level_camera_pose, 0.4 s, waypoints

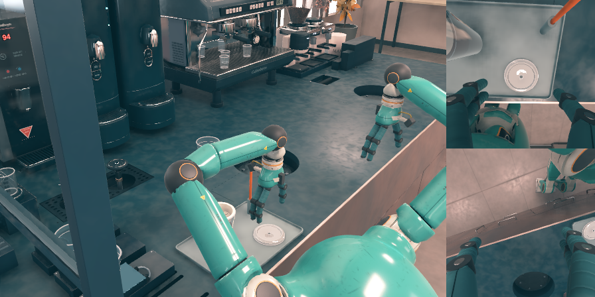R 496 592 1161, 0 100 0, -84 0 -54, 126, tips 0 -75 146, 12 74 147, -12 74 147. L 141 735 1050, 0 100 0, 69 0 72, 108, tips 0 63 145, 12 -62 147, -12 -62 147. Base. Camera 843, 0 45 89, 100 0 0
R624648540500600500416500446126t500500500i500500500m500500500 L535684512500600500569500572108t500500500i500500500m500500500 B500500500

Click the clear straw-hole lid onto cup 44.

L536697513500600501564499577108t500499500
